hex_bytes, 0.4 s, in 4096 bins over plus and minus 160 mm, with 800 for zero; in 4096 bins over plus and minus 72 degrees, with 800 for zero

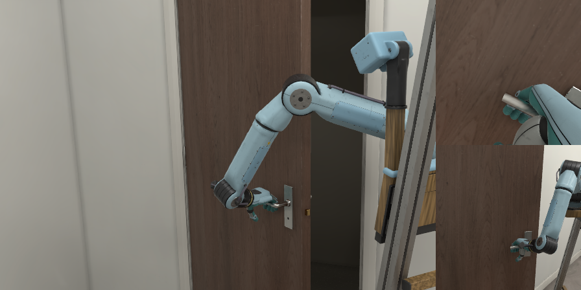R 126 602 1640, 21 87 44, 68 -46 57, 44, tips 15 17 124, 21 76 125, 4 76 125, -12 77 122, -27 79 109. Camera 1576, -1 21 98, 100 4 0

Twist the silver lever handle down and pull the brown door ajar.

8F17445B87F87ED81A898800800800800800800800800800800800800800800800
